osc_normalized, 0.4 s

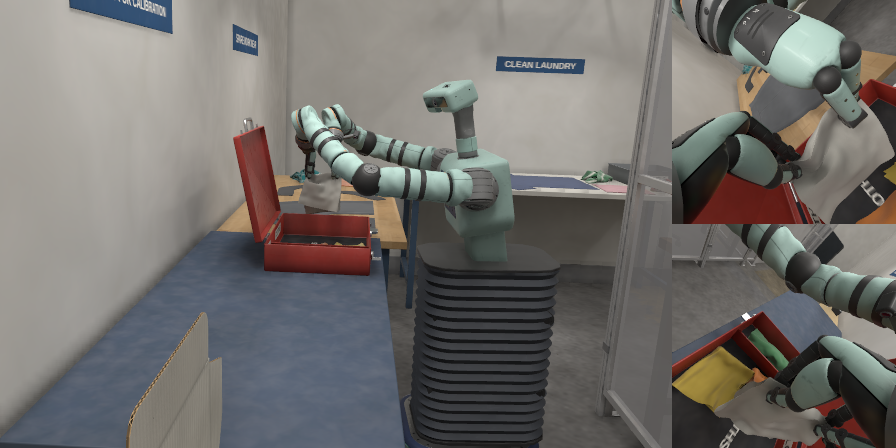R 485 1 237, 0 0 -100, 0 100 0, 0, tips 11 29 105, 17 41 105, 4 42 105. L 569 0 237, 0 0 -100, 1 100 0, 0, tips 12 -29 105, 20 -39 105, 3 -40 105. Base. Camera 499 1922 528, -1 -97 -23, -100 0 4

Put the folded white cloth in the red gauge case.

[0.096, 0.138, -0.074, 0.002, 0.002, -0.015, 1.00, 0.000, 0.000, 0.000, 0.000, 0.000, 0.000, 0.000, 0.000, 0.000, 0.098, 0.132, -0.075, 0.001, 0.001, -0.008, 1.00, 0.000, 0.000, 0.000, 0.000, 0.000, 0.000, 0.000, 0.000, 0.000, 0.000, 0.000, 0.000]
